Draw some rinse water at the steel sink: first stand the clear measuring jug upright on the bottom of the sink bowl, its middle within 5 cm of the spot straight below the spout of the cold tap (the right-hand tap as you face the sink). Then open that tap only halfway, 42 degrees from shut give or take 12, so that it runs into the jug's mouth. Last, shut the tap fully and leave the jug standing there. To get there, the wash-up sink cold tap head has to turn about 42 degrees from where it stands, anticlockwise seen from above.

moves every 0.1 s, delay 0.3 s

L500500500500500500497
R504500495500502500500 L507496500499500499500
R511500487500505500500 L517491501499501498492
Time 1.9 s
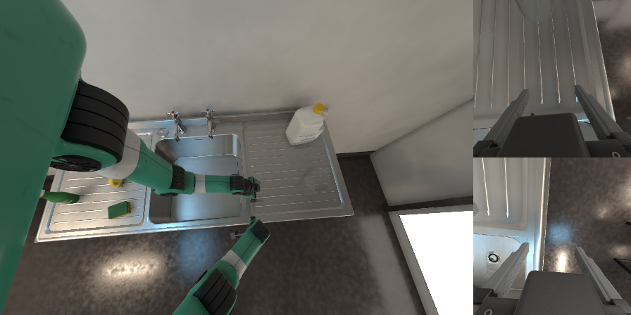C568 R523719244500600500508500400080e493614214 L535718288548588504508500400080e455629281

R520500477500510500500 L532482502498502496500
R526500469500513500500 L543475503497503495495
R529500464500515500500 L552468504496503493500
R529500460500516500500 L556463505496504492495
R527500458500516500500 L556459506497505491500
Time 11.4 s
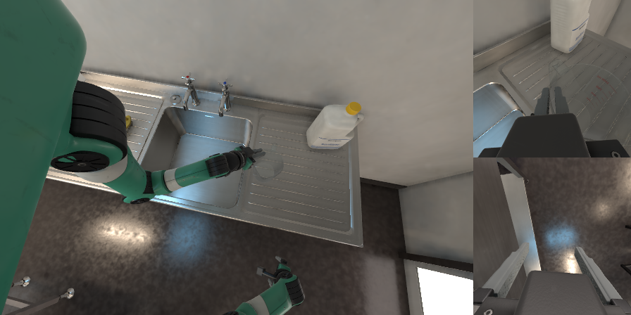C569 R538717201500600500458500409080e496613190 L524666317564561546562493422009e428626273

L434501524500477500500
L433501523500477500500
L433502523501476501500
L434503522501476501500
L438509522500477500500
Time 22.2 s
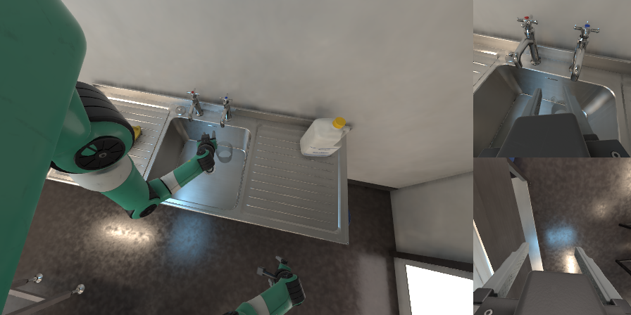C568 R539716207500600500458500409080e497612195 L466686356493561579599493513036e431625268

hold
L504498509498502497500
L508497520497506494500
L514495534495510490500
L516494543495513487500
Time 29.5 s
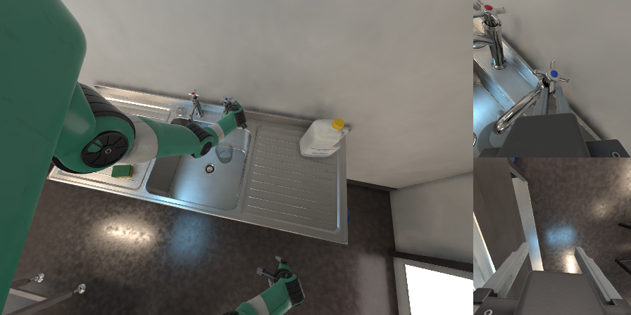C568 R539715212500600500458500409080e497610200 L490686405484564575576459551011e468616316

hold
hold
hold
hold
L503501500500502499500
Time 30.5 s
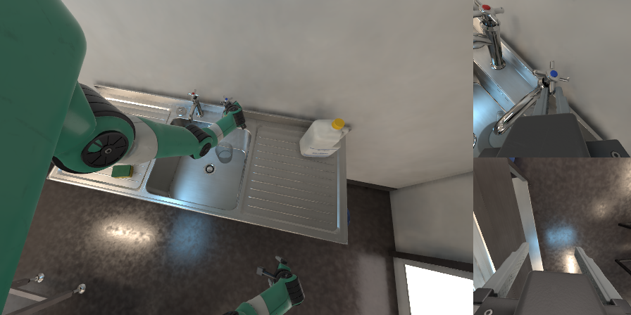C568 R539715212500600500458500409080e497610200 L490686405487564575577459549011e468617316

L496501496500522500500
L495501496500522500500
L494501496501522500500
L493501497501521501500
L492502497501521501500
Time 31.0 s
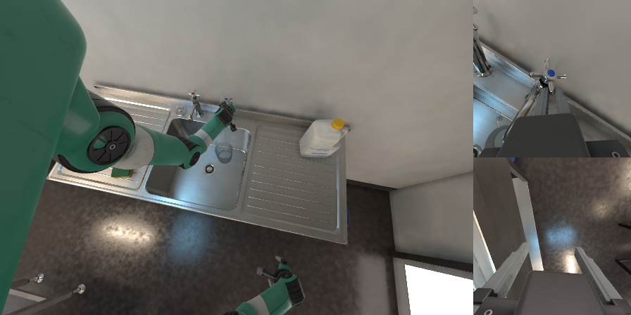C568 R539715212500600500458500409080e497610200 L490686404509565575587458526011e458622309

L492502498500521501500
L491502499500521501500
L491502499500521501500
L491502500501521501500
L491502501501520501500
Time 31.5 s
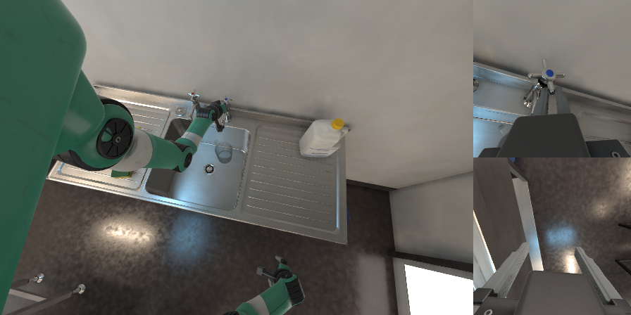C568 R539715212500600500458500409080e497611200 L488686403533565569590457496011e452623306

L491502502501520502500
L492501502501519502500
L492501503501516502500
L494501503501511501500
hold
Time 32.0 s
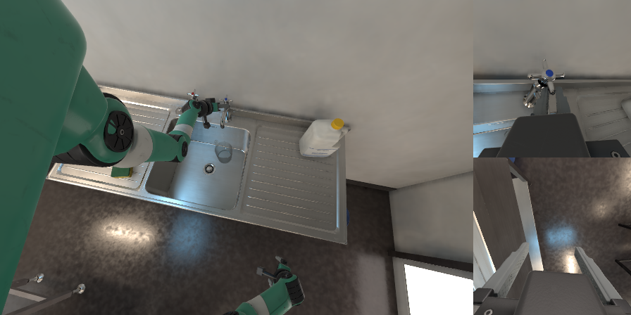C569 R539715212500600500458500409080e497611200 L486686403553564555585457468012e448622313

hold
hold
hold
L498500501500500500500
hold
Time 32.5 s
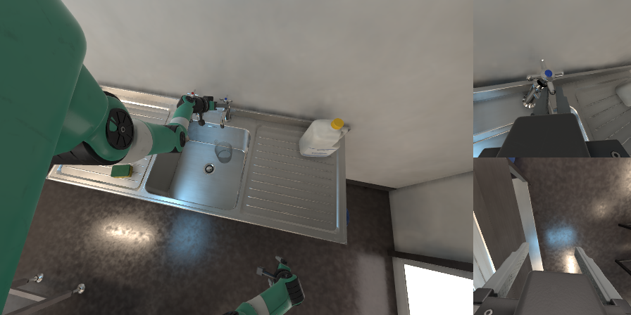C569 R539715212500600500458500409080e497611200 L486686403560564548580457457012e446619319

hold
L498500501
L499500500
hold
hold
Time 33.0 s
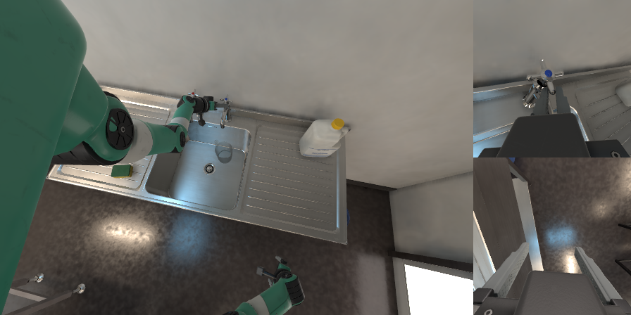C569 R539715212500600500458500409080e497611200 L486686403560564548580457457012e446619319

hold
L500500500
hold
hold
hold
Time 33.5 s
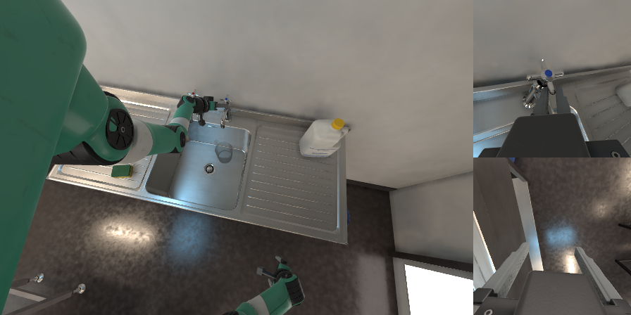C568 R539715212500600500458500409080e497611200 L486686403560564548580457457012e446619319

hold
L500500500500500500522
hold
hold
hold
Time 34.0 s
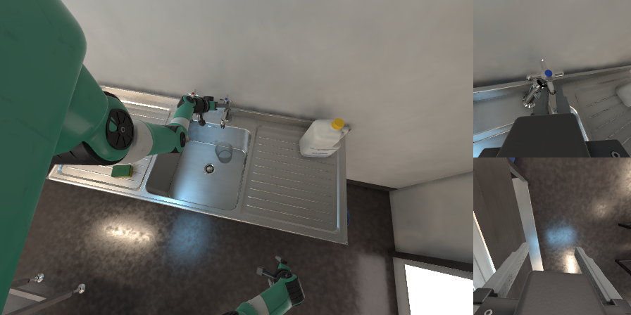C568 R539715212500600500458500409080e497610200 L486686403560564548580457458012e446619319

L497498498500499501500
L491493495501496501500
L486488488501492501500
L483484479500488501500
L483483467500487500511
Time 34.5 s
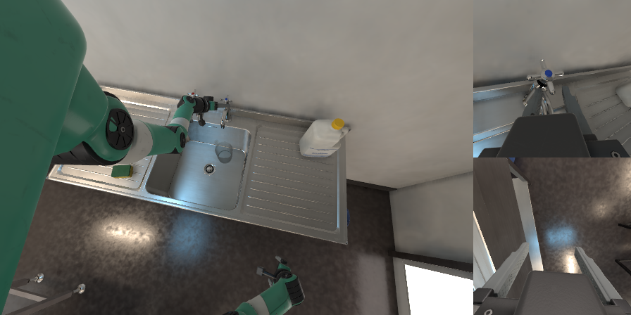C568 R539715212500600500458500409080e497611200 L486686403559564549580458458034e446619319

L484487457500488500500
L486492451500489499514
L487496451500491500500
L489497456501492500503
L492498464501494500500
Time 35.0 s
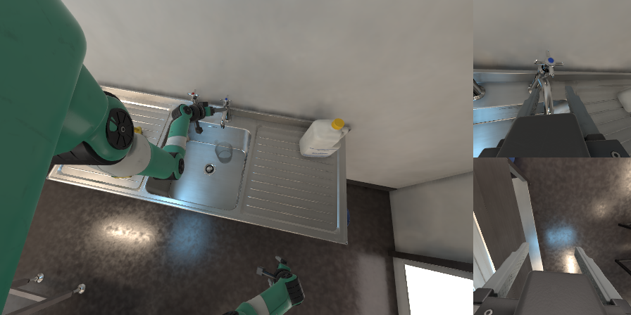C568 R539715212500600500458500409080e497610200 L479680391550565558587459471051e446625299

L495498474500496499500
L497499486500498499500
hold
hold
hold
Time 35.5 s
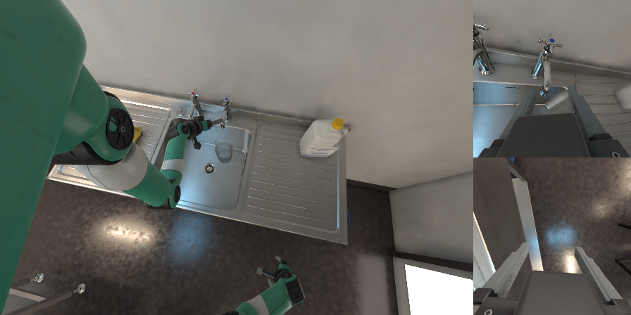C569 R539715212500600500458500409080e497610200 L475679374544565562589459480055e445625277

hold
hold
hold
hold
hold
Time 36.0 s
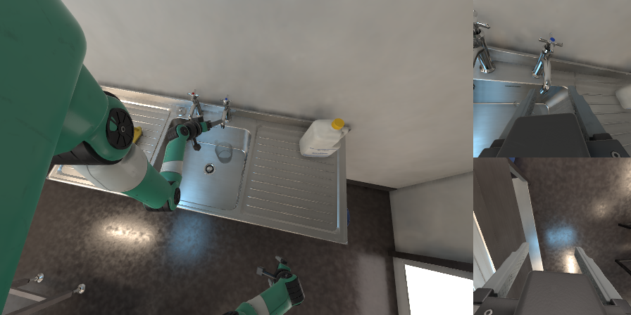C568 R539715212500600500458500409080e497610200 L474679374544564563589458480055e445625276

hold
hold
hold
hold
hold
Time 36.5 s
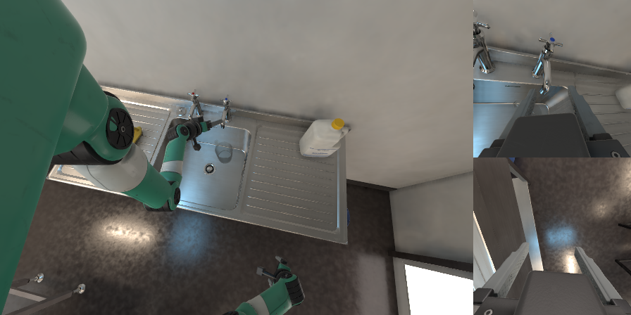C568 R539715212500600500458500409080e497610200 L474679374544564563589458480055e445625276

hold
hold
hold
hold
hold
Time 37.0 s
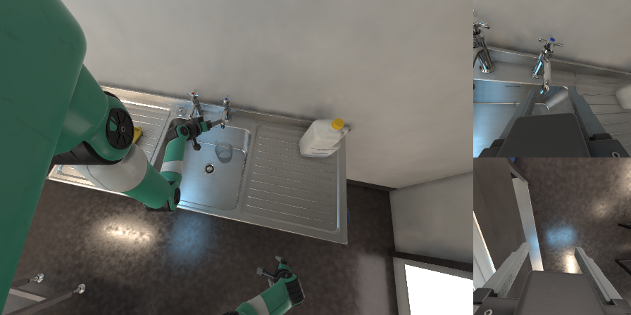C568 R539715212500600500458500409080e497610200 L474679374544564563589458480055e445625276

done
